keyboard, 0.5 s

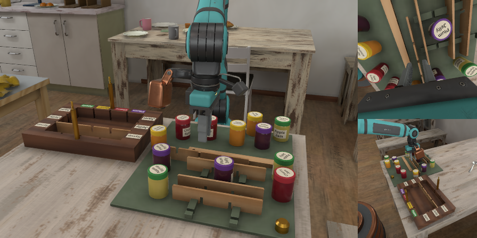R 60 371 718, 0 100 0, -32 0 -95, 26. Camera 467, 0 42 91, 100 1 0

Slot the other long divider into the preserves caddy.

> a4 f44 w1
